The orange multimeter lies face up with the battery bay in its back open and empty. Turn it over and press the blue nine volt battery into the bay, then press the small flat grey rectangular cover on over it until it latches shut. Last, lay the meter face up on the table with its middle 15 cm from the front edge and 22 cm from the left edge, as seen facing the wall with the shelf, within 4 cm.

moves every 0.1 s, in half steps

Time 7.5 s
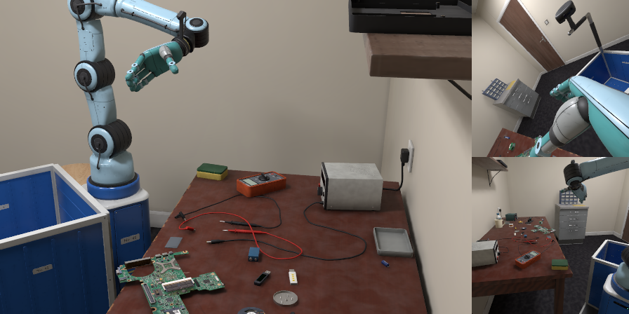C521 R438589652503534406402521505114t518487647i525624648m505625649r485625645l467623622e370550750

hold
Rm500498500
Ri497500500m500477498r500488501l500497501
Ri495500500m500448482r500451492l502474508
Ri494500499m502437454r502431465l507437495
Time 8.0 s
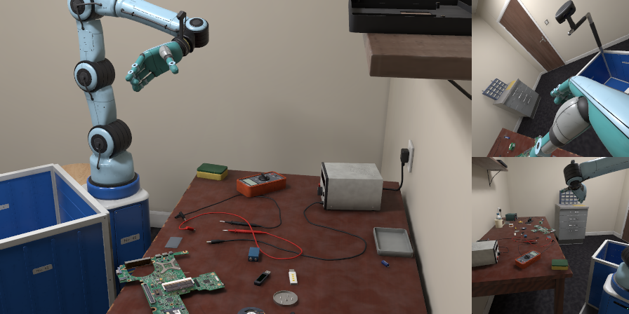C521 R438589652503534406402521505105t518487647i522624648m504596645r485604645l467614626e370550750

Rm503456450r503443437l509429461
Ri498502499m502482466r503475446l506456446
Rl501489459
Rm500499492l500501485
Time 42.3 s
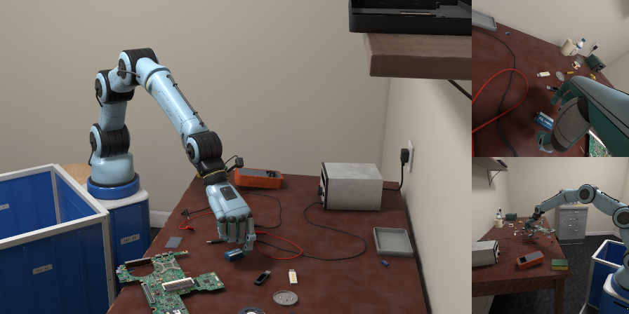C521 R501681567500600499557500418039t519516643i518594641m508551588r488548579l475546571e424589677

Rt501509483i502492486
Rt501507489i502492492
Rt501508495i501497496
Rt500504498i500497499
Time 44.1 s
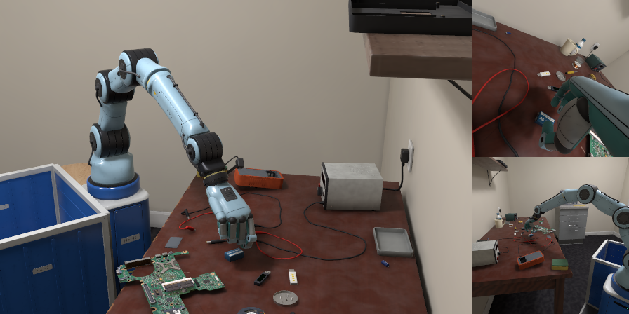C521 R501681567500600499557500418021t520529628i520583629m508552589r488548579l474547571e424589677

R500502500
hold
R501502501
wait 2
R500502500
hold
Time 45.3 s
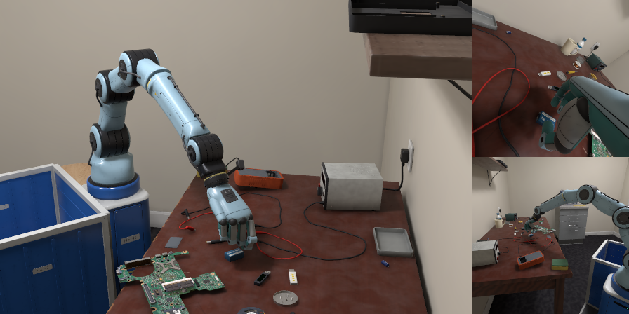C521 R501683567500600499557500418021t520529628i520583629m508552589r488548579l474547571e425590677

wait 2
R500502500
R499504501
R499510501
R500516503
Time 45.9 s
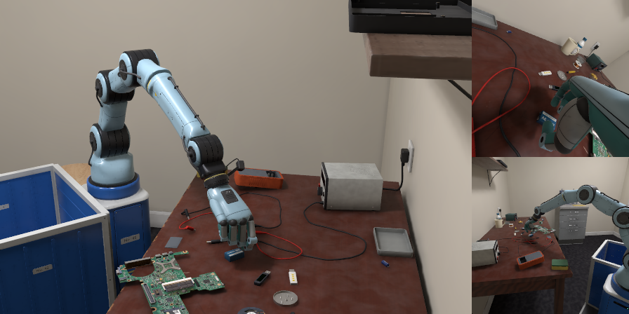C521 R501683567500600500557500418021t520529628i520583629m508552589r488548579l474547571e425590677

R500524500
R500528500
R500528500
R500522500
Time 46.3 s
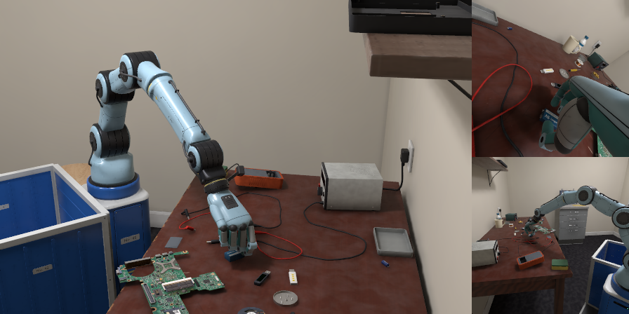C521 R501687567500600500557500418021t520529628i520583629m508552589r488548579l474547571e425591676

hold
hold
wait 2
Rt500503500i500497500
Rt501505500i501495500
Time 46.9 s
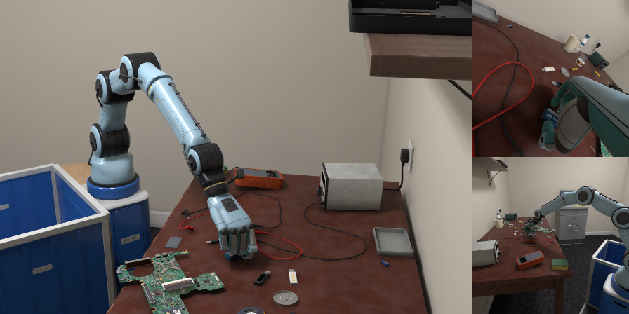C521 R501689567500600500557500418020t520529628i520582629m508552589r488548579l474547571e426592676

hold
Ri500495501
Rt500502500i500496501
Ri500495500
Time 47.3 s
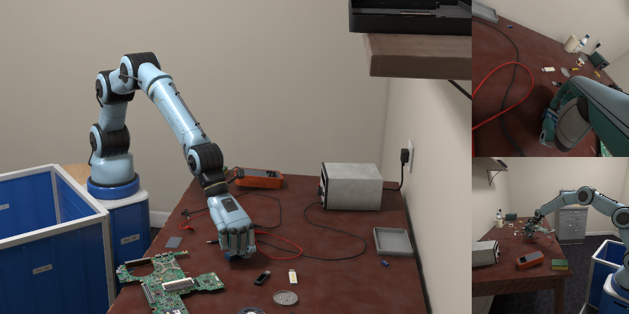C521 R501689567500600499557500418012t521534628i521576630m508552589r488548579l474547571e426592676

Rt500503500i501494500
Rt500499500i501494500
Rt500501499i500498499m500500499r500500499l501500499
Rt500504498i500497497m500500497r500500497l501500497
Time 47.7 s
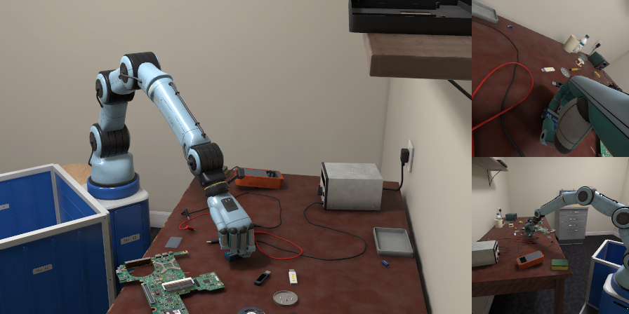C521 R501689567500600499557499418011t520533629i521572631m508552588r488548579l474547571e426592676

Rm500500496r500500496
Rt501505498i501495498m500500496r500500496l500500497
Ri501494498m500500496r500500496l500500497
Rt500506498m500500496l501501497
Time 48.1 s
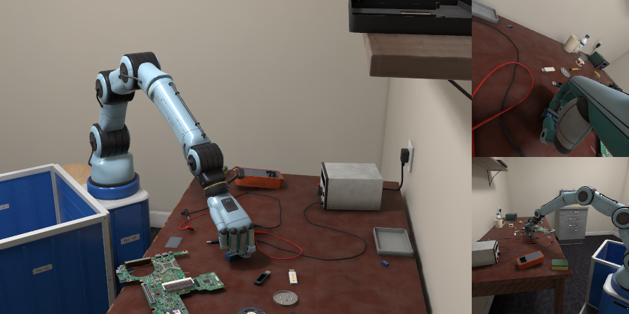C521 R501689567500600499557500418010t521535628i521573630m508552583r488548574l475547567e426592676

Ri501493497m500500496r500500497l501501497
Rt500507497m500500496r500501497l501501497
hold
R500496500t501507497m500501497r500501497l500501497
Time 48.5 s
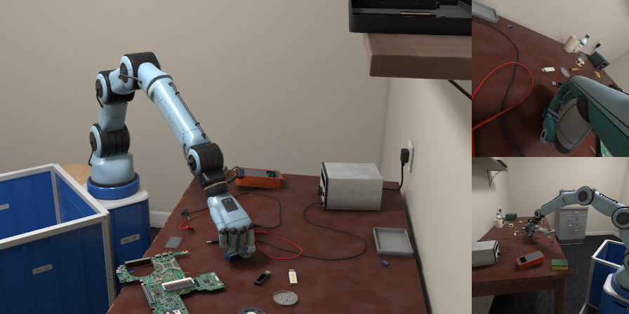C521 R501689567500600500557500418010t521535628i521573630m508552578r489548570l475548563e426592676

R500488503
R502474514499498499500
R506460530496494496500m500501498r499502498l500501499
R512452560490486493500
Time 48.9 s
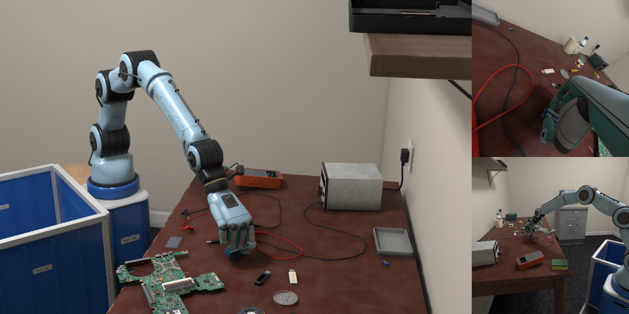C521 R502686569501600499557499418010t521535628i521573630m508553576r488549568l474549561e425590677

R519450587488478490500
R522450611483472488500
R525454622482468487500
R525458628482466487500
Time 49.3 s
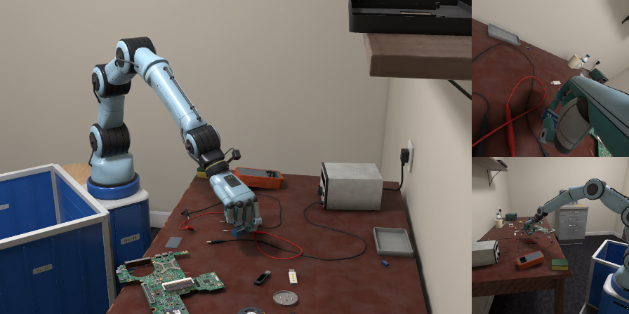C521 R505678584507599491568488427011t521535628i521573630m508554575r488550567l474550561e420582690

R527464631483466488500
R527468631486466488500
R530470634489464491500
R530474634492464494500
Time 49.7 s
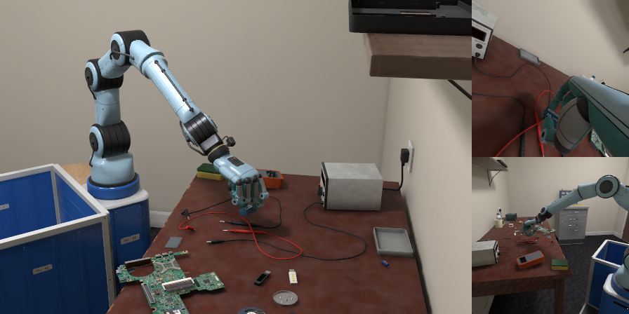C521 R510673602515598484578479440011t521535628i521573630m508554575r488550567l474550561e413580706

R533476637494464497500
R533482637497464500500
R533484637501462501500
R534488635505462506500
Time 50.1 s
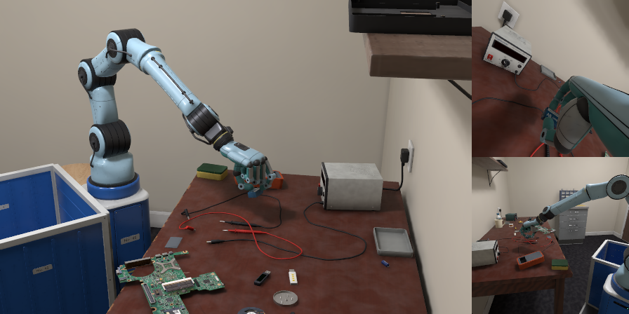C521 R515669623519597483587476457011t521535628i521573630m508554575r488550567l474550561e407580717

R534492635510462510500
R537498635512462516500
R536502634515462519500
R537504633515464522500
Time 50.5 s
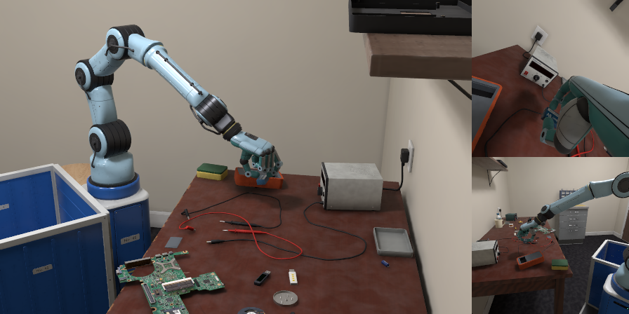C521 R522668648515599492596484478011t521535628i521573630m508554575r488550567l474550561e407577722

R536508631518464525500
R536512628518464527500
R535516624519464529500
R535520616519468529500
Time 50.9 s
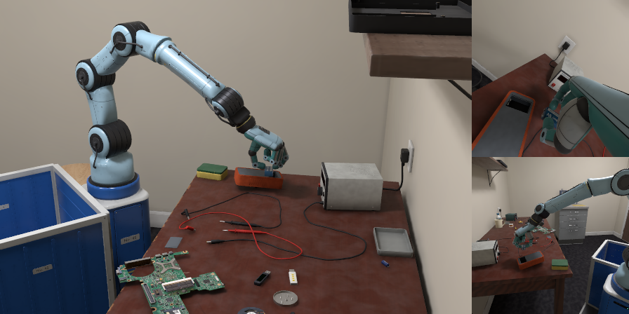C521 R527670669502600502600498496010t521535628i521573630m508554575r488550567l474550561e412575723

R532520607518470527500
R527516584515478524500
R519512561511484517500
R510508534508490512500
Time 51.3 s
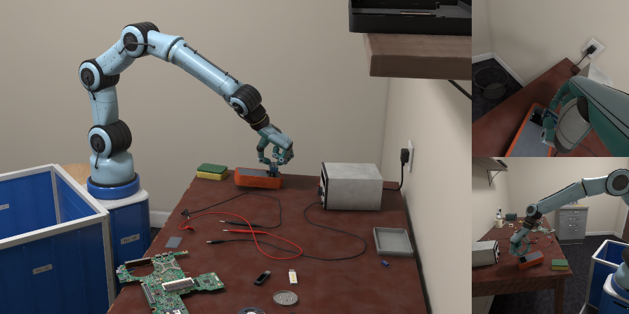C521 R531673684488599509599511510010t521535628i521573630m508554575r488550567l474550561e420576723

hold
hold
hold
hold
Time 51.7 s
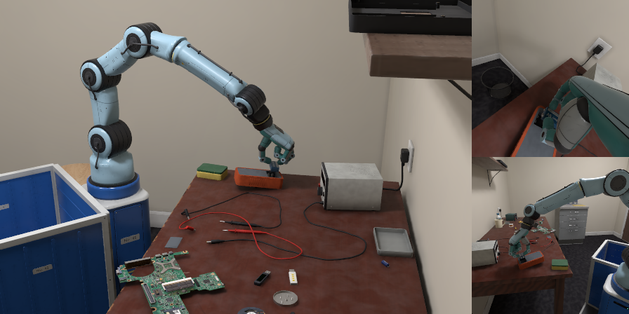C521 R531674686485598511598513513010t521535628i521573630m508554575r488550567l474550561e422576722

R499506499
R497512497
R495524494
R492534494
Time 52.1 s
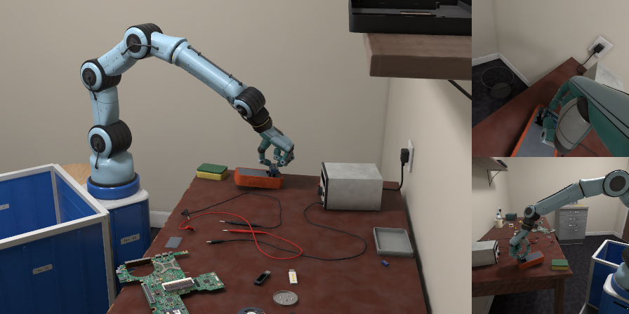C521 R531676686485598511598513513011t521535628i521573630m508554575r488550567l474550561e422577722

R492538494
R493536496
R496526498
R497518500
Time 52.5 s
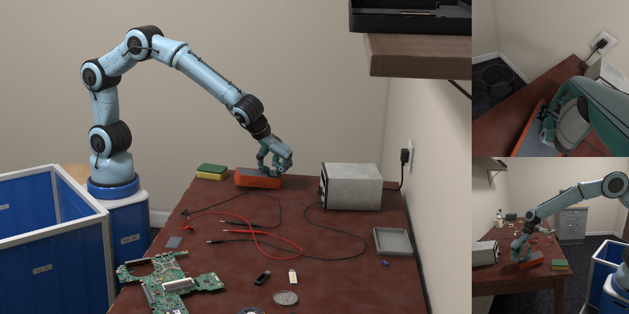C521 R530681685485598511598513513011t521535628i521573630m508554575r488550567l474550561e423578721

hold
R500504500
hold
hold
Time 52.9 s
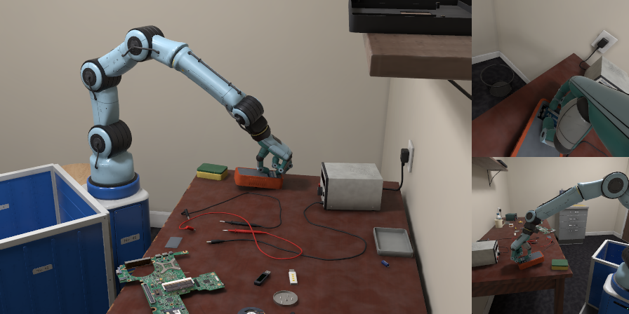C521 R530682685485598511598513513011t521535628i521573630m508554575r488550567l474550561e423579721

Rt500503499i501496499
Rt499500500i500499500
Rt500499500i500501500
hold
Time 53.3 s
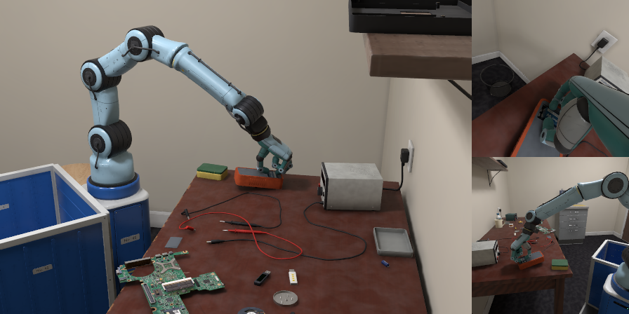C521 R530682685485598511598513513011t521534628i521573630m508554575r488550567l474550561e423579721

Rt500498500i499502500
Ri499503500
Rt500495501i499507500m500500501r500500501l500500501
Rt499495501i499509500m500499506r500497503l500500503
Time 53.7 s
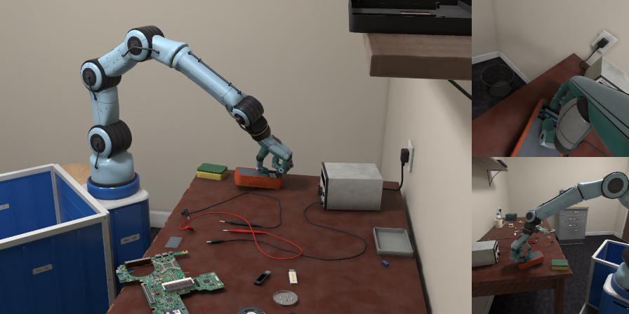C521 R530682685485598511598513513015t521532628i521576630m508554575r488550567l474550561e423579721

Rt499495500m500498509r500498507l501498506
Rt499497499i499505500m500498509r500499505l501496505
Rt500501499i500501500m500500508r500500508l501497507
Rt500503499i500498499r500500505
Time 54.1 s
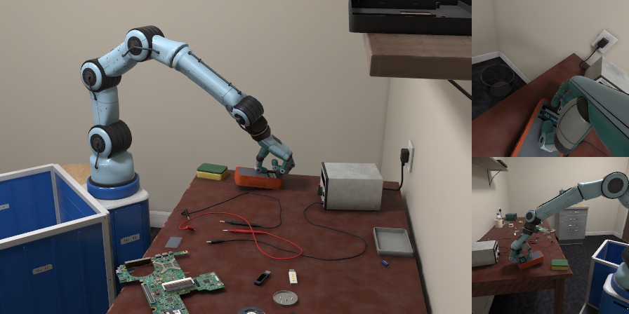C521 R530682685485598511598513513021t520529628i520583629m508552587r488548576l475546569e423579721

Rt500505499i501494499m500500499r500500501l500501501
Rt500506498i501493498m500500496r500500496l501500497
Rl501501497
Rt501504499i501497499m500500496r500500497l501501497
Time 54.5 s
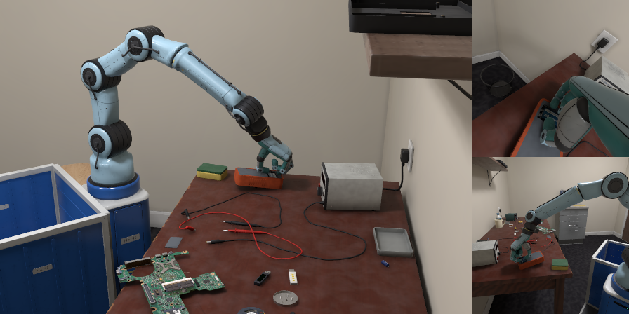C521 R530682685485598511598513513012t520535626i521576628m508552584r488548574l475547568e423579721

Rt500495502i499506502m500500504r500500502l500500502
R501492499t499490502i498510502r500499503l500500502
R503482497t499487503i498512502r500499503
R506470497499500496500t497488507i498511507r500500502l500500502
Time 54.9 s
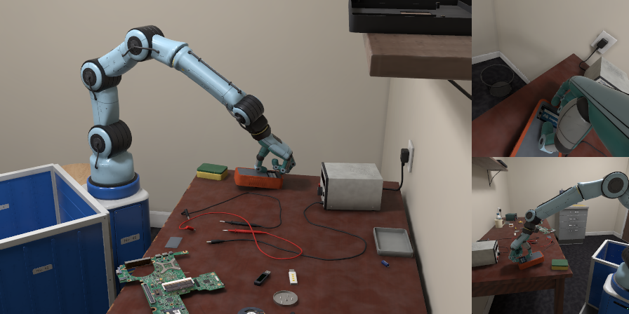C521 R530681685485598511598513513027t519524629i519587630m508552588r488547576l475547569e423578721

R510466499496500490500t496489512i498510512r500501502
R516470499495502480500t498493512i499507512
R520478503494502473500t500496508i500504507
R521486505492502469500t498499504
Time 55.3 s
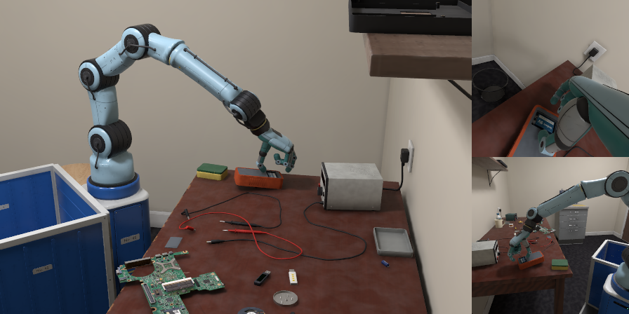C521 R533676685496600508599503512042t517515643i518597644m508552588r488548578l475547571e420577722

R522488506490502466500t500499501
R522492506490502466500t501500500
R521494505490502466500t502499500
R520498503491502467500
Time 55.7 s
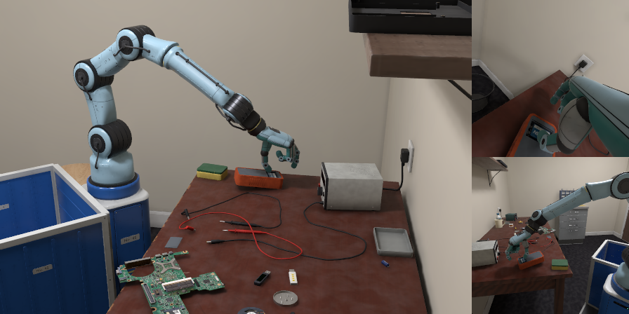C521 R538675685514599502598486512042t518514643i518597644m508552588r488548578l475547571e415579726

R516504502492502471500
R510512502
R503520500
R500522500499500496500
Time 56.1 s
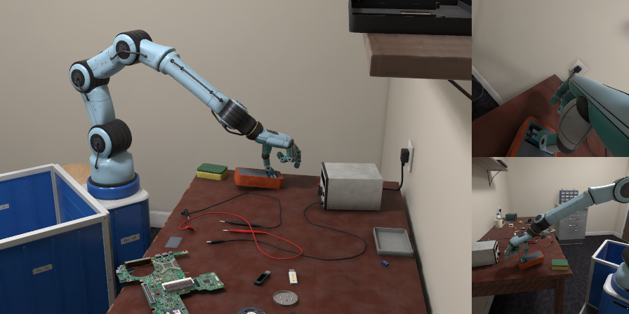C521 R540677685524597499597477512042t518514643i518597644m508552588r488548578l475547571e412583727

R497522500t499500500
R497520500t500499500
R497522500
Rt500497500
Rt499496501
hold
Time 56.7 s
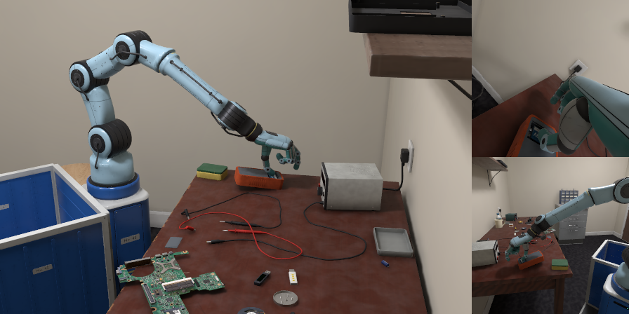C521 R539677685524597499597477512040t517517642i518597644m508552588r488548578l475547571e411584727

Rt500495502
Rt499494502
hold
R500518503t498494501
R500516503
R501506501
R500494500
R495480491500500494500t500495500
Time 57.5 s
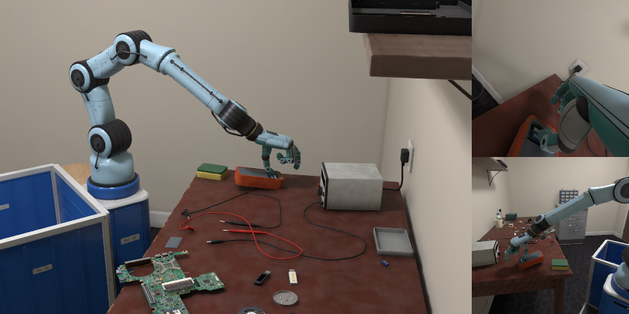C521 R540677685523597499597477512041t517516643i518597644m508552588r488548578l475547571e412583728

R482466478497502491500
R464458457495504489500t501498499
R445462433492506486500t501501500
R430472414491508484500t501506495i500497494
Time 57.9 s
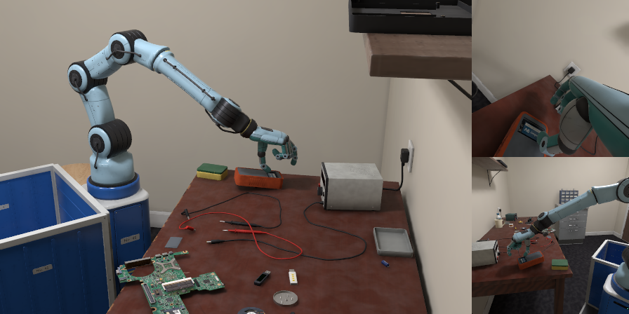C521 R535671680529596496595472511044t518512642i518597644m508552588r488548578l475547571e406583729

R421480404489508483500t501508491i501493488
R417486400488508484500t500506491i500496492
R415490398488510487500t501504492i501496492
R417494397488510490500t501504494i501496496
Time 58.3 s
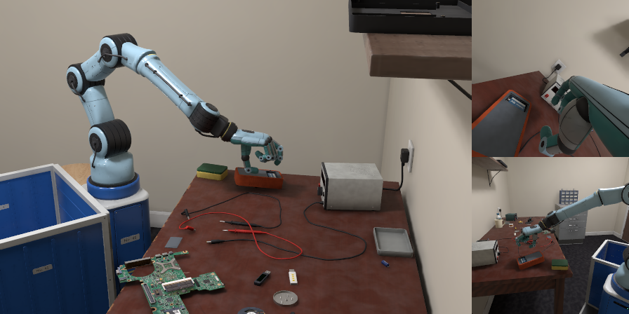C521 R523669664537592489593464508032t518521632i519590633m508552588r488548578l475547571e398587730

R417496397487510493500t500501501i500498500
R417498397487510495500t500504501i500497500m500500497r500500498l500500498
R417502397489510500500t500501498i500499498m500500501r500500501l500499500
R417504397489510502500t500500499i500500499m500500501r500500501
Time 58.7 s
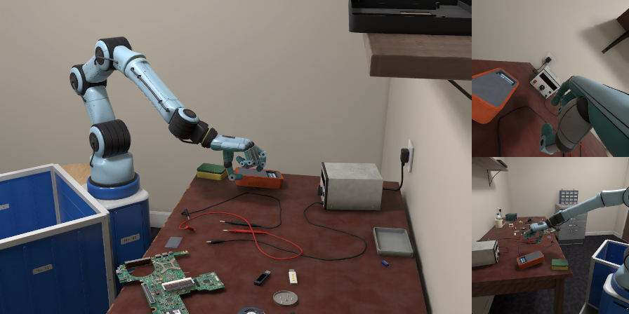C521 R511668649540590482592461506027t519524631i519587631m508552586r488548577l474547570e394589730

R420508397493510507500t501500498i500501499
R420508397494512508500l501500501
R421510396498512513500
R420512394500512514500t500500499
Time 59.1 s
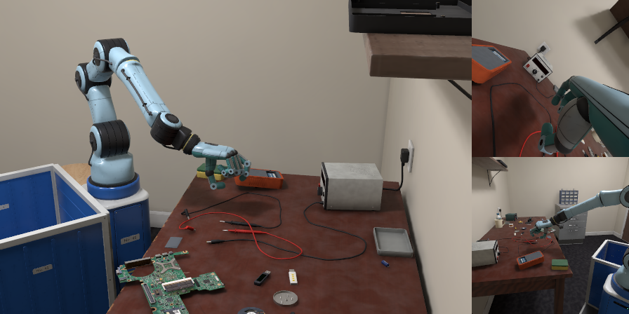C521 R496669631535590476593464502027t520525628i519587629m508552588r488548579l475546571e393590726

R421516393504510516500
R420518394507510519500
R421522393511510520500
R421524393513512523500
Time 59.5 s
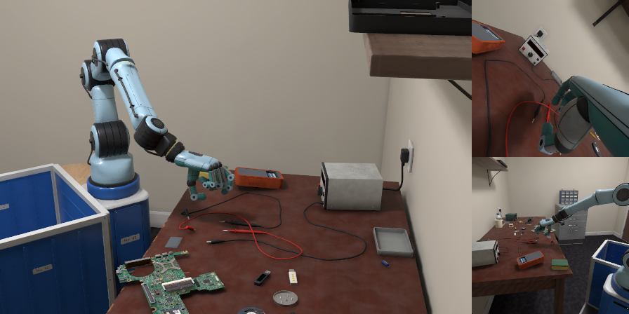C521 R483672614526594477596473496027t520525628i519587629m508552588r488548579l475546571e395588716

R423526392516512523500
R423528392518510525500
R421532390521510525500
R424534393522510523500
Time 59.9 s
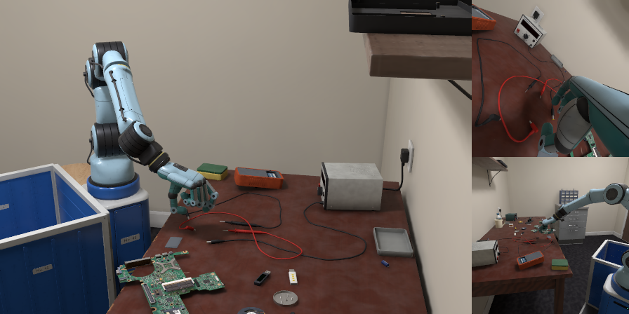C521 R470677597513598486598486488027t520525628i519587629m508552588r488548579l475546571e397589701

R427534399523508522500
R439530415521508519500
R452524435515506513500
R470516460508504509500
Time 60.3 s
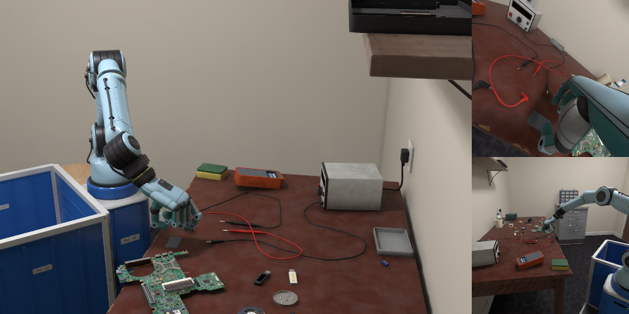C521 R459682583502600498598498483027t520525628i519587629m508552588r488548579l475546571e398593685

R484508480504502504500
R495502491
hold
hold
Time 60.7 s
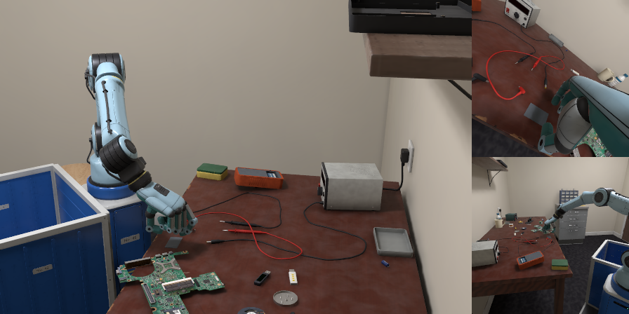C521 R457683581500600500598500482027t520525628i519587629m508552588r488548579l475546571e398594682

hold
R500506500
R500514500
R501526499500498500500
R501534499
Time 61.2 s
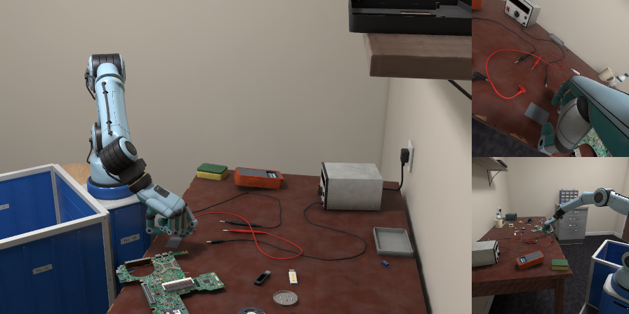C521 R457685581500600500598500482027t520525628i519587629m508552588r488548579l475546571e398594682

R501540499
R501540499
R501536499
R501526499
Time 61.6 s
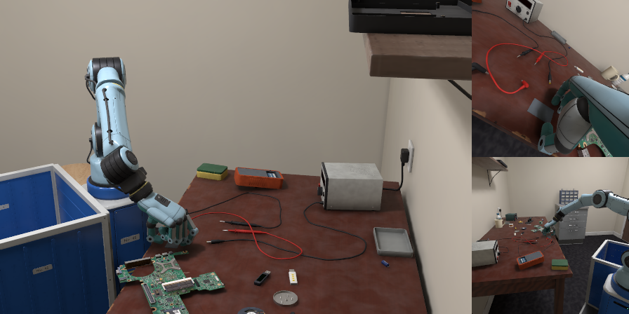C521 R457691580500600500599500483027t520525628i519587629m508552588r488548579l475546571e399597680

R501516499
hold
hold
Ri500501501
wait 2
Rt500503500i500498501
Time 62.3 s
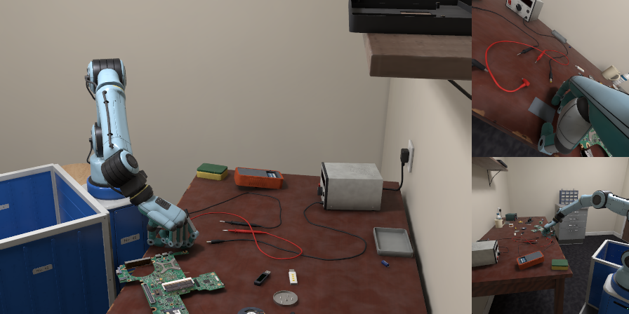C521 R457692580501600500599499483027t520525628i520586628m508552588r488548579l475546571e399598679

Rt500505500i500496501
hold
Rt500503500i500496501
Rt500502500i500496501
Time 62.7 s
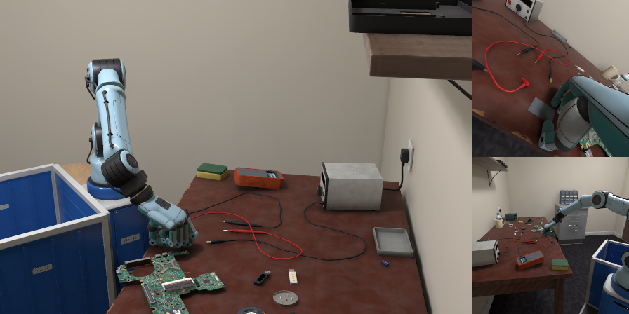C521 R457692580501600500599499483020t520529628i520583629m508552588r488548579l475546571e399598679

Ri500496501
Rt501502500i501496500
Rt501503500i501496500
Ri500496500
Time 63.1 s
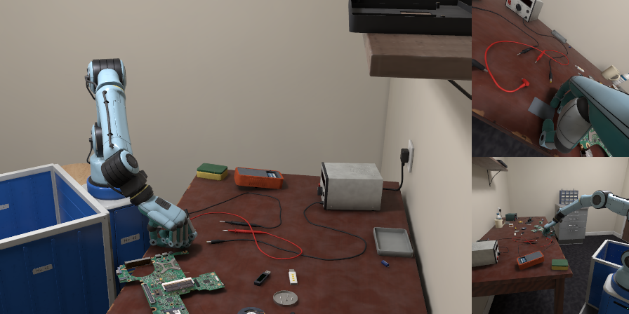C521 R457692580501600500599499483016t520531628i521579629m508552588r488548579l475546571e399598679

Rt500500499i500499500r500500499l500500499
Rt500502499i500497499m500500497r500500497l500501497
Rm500500496r500500496l501500497
Rt500504499m500500496r500500496l501501497
Ri500496499m500500496r500500496l501501497
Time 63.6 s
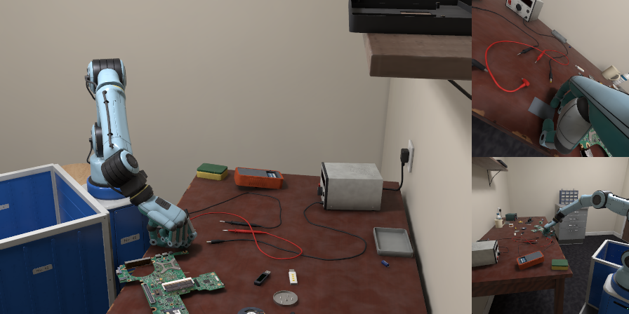C521 R457692580500600500599500483015t520532628i521579629m508552584r488548575l475547568e399598679

Rm500500496l500500497
Rm500500496r500500497l500500497
Rm500500496r500501497
hold
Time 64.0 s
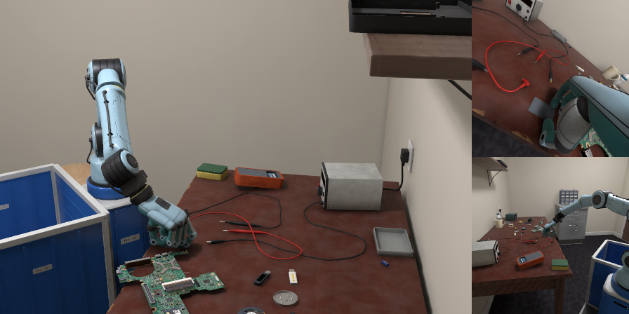C521 R457692580500600500599500483015t520532628i521579629m508552580r489548571l475547564e399598679

Rm500501498r499501498l500501498
hold
Rr500502498l500501499e503482492
Re503472486
Re505464482
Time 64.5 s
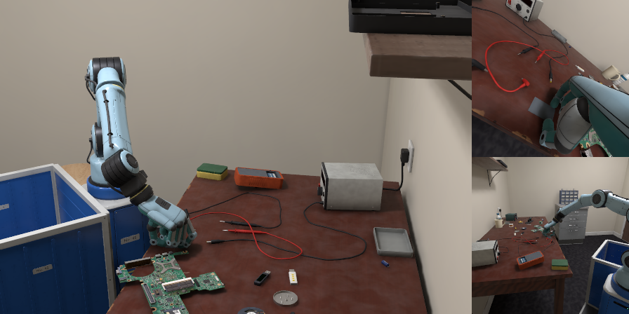C521 R457692580500600500598500483016t520532628i521579629m508553577r488550568l474548562e399595679

Re503464483
R499504501
R499500501
R499492501
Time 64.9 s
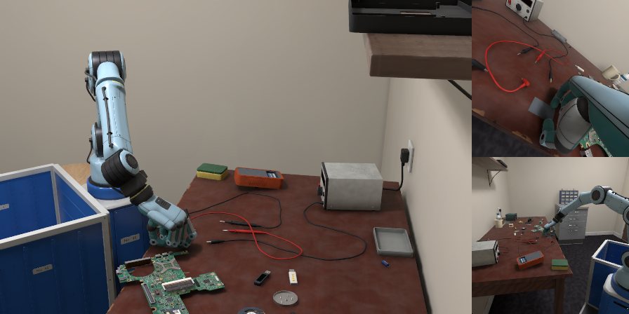C521 R457692580500600500598500483016t520532628i521579629m508553577r489550568l474549562e400591677

R500480500
R509462495496498501500
R520444486491500503500
R546440473481500504500
